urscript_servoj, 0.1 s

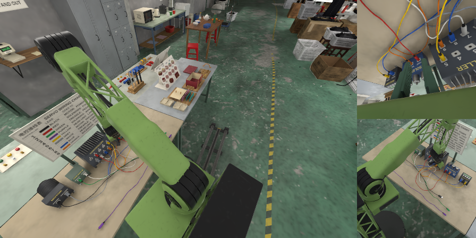R joints 2 59 131 6 -30 4, 724 -32 150, 34 -7 -94, 20 98 0, 24. Torso joints 924. Base. Camera -13 133 1062, 40 -52 -75, -79 -61 0
servoj([0.0280, 1.0320, 2.2834, 0.1134, -0.5261, 0.0633])
rq_move(196)
set_torso([0.924])
set_base([0.000, 0.000, 0.0000])

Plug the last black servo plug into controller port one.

servoj([0.0600, 1.0365, 2.3298, 0.2392, -0.5639, 0.1409])
set_base([0.000, 0.000, 0.0004])
